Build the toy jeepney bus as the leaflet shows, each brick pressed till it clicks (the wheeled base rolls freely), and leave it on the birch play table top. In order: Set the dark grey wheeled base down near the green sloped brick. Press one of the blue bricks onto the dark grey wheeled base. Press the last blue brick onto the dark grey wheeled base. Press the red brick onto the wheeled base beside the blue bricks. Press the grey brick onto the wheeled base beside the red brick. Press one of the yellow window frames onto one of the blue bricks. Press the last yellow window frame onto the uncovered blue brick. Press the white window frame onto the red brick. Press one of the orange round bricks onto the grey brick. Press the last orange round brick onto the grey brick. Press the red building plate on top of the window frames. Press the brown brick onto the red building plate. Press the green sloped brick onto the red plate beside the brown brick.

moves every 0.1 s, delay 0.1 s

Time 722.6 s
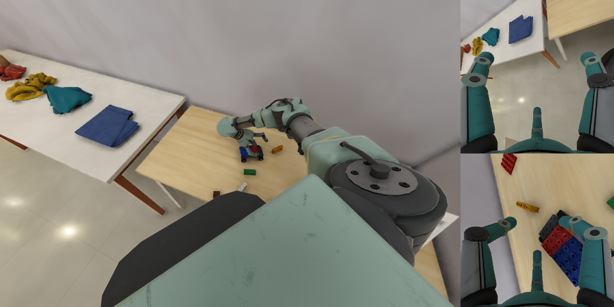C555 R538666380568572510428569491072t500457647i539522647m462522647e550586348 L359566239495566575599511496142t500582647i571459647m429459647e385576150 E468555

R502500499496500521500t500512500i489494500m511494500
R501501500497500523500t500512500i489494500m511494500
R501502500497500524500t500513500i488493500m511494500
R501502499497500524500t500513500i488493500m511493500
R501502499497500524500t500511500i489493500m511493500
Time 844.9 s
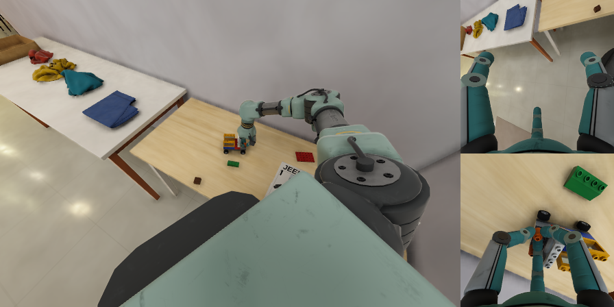C555 R521671387502600503404501529010t500488646i512507645m489507646e570580348 L359566231491566574599511501142t500582647i571459647m429459647e389576144 E465555

Rt501513492i486493492m517488488
R501498499t501514493i485492492m518487488
R501497499
R500496499t501514492i485492491m519487487
Rt501510495i490495495m513490492
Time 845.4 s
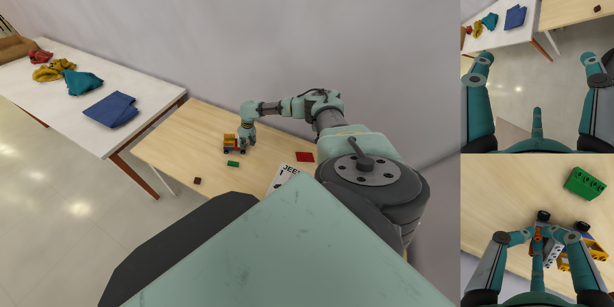C555 R521671386502600503404501529010t500488646i512507646m489507646e570579348 L359566231491566574599511501142t500582647i571459647m429459647e389576144 E465555

Ri491496495
R500499500t501509495m512491492
R500500500t501509495
R500501500
R501501499
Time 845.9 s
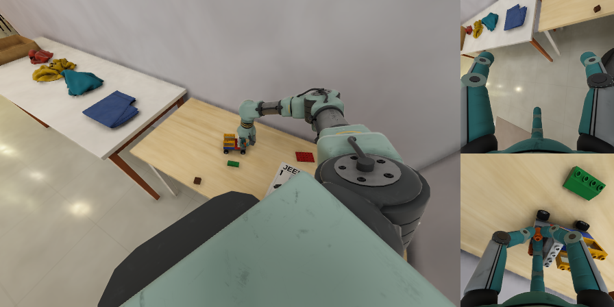C555 R520671386502600503404501529010t500488646i512508646m489507646e570579348 L359566231491566574599511501142t500582647i571459647m429459647e389576144 E465555

R501501499t501511495i490495495m514490491
hold
hold
hold
hold
R501500499
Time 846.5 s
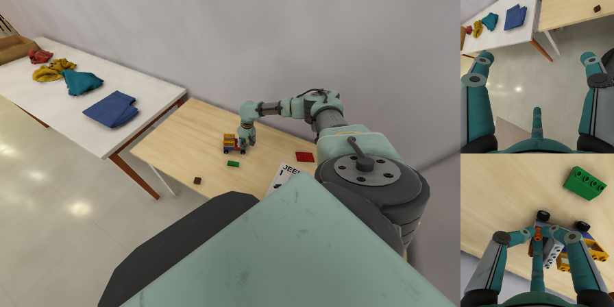C555 R520671386502600503404501529010t500488646i512508646m489507646e570580348 L359566231491566574599511501142t500582647i571459647m429459647e389576144 E465555

R501501499t501510495m513491492
R501502499
R501503499
Rt501512494i488494494m515489490
Rt501513493i487493493m517488489
Rt501513492i486492492m517488488
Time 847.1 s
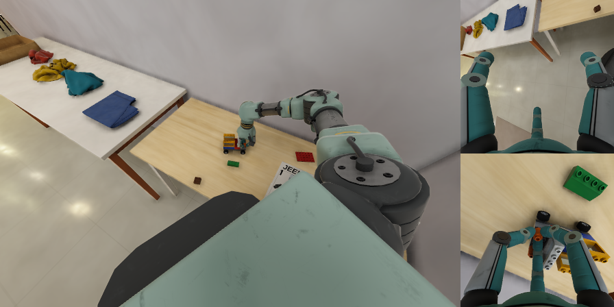C555 R520672387502600503404501529010t500488646i512508646m489507646e570580348 L358566231491566574599511501142t500582647i571459647m429459647e389576144 E465555

hold
Rt501513493m518488488
Rt501515492i484491491m519487487
R501501499t501517490i481490488m522485484
R501503499t501517490
R501504499t501517490
